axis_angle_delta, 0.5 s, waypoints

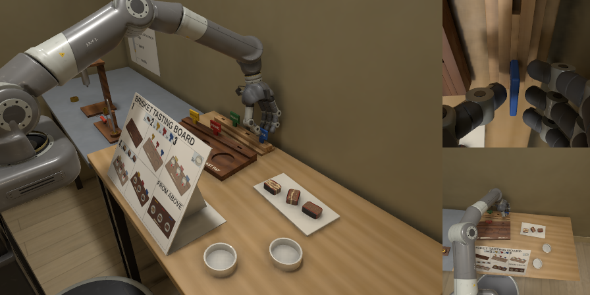R 786 -105 88, 5 -26 -96, 100 -4 6, 19, tips 0 -23 176, 30 20 178, 0 20 178, -30 19 178. Base. Camera 34 -770 651, 54 65 -54, 76 -65 -1

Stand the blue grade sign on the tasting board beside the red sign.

position: 0.0 0.0 -0.9; rotation: 0.53 -0.85 0.00 0.1; gripper: 0.4; thumb: 0.0 0.7 0.0; index: 0.0 -0.9 0.0; middle: 0.0 -0.9 0.0; ring: 0.0 -1.1 0.0
